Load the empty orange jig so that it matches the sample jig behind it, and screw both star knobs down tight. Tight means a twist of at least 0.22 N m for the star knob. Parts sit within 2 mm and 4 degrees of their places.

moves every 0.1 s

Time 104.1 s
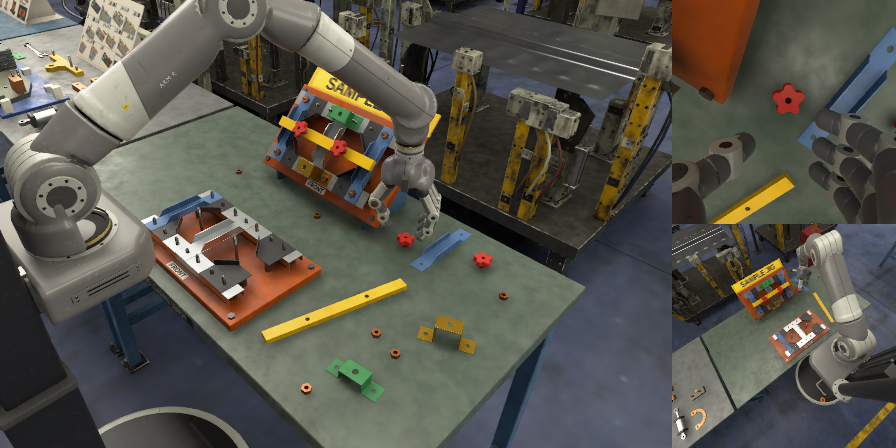C536 R544678493503600498596497472056t500459676i530538678m500539678r470538679e459555470

R549515503500534499500
R545516504501530499500
R539516504501526499500
R528516502500519499500
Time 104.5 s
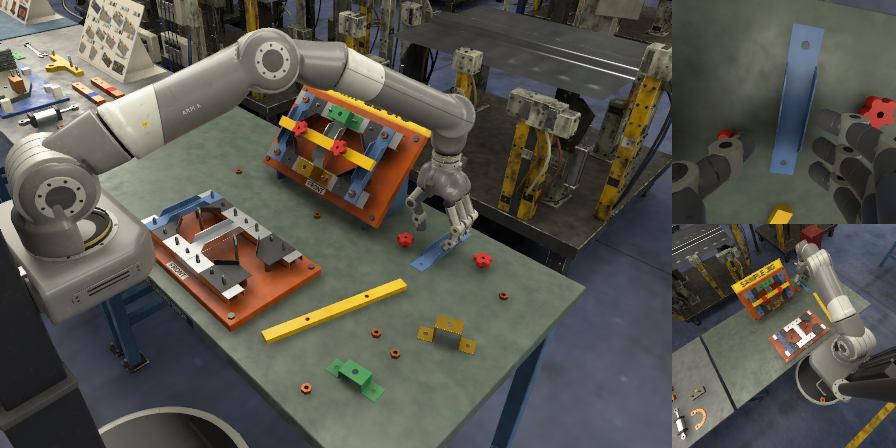C536 R562685495501600497575497434056t500459676i530538678m500539678r470538679e470578473

R517515501500512498500
R508508501
hold
hold
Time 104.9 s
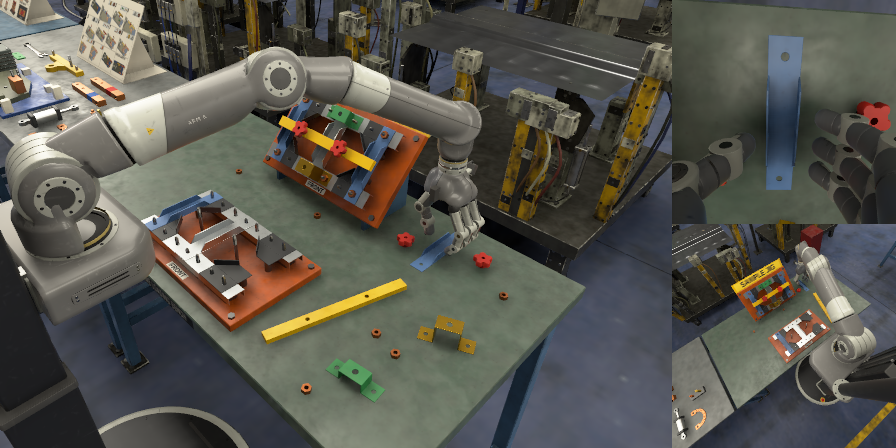C536 R565688495503600497570496429056t500459676i530538678m500539678r470538679e473586473

hold
R499507499
R498513499
R499514499
